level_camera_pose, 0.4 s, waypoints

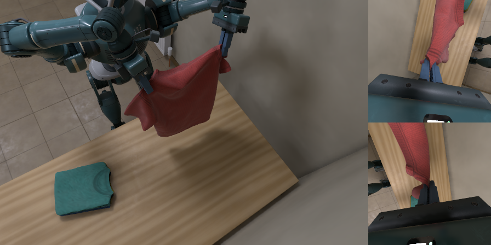R -55 620 406, 39 89 -22, 50 -41 -76, 3. L 175 613 555, -9 85 -52, -49 42 76, 4. Base. Camera 2010, 7 90 43, 100 -8 0
R486655352539589478550459424003 L544653389491585448451542576004 B500500500

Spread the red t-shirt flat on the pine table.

R487651351543585471548451427000 L545649388495581442453550573006
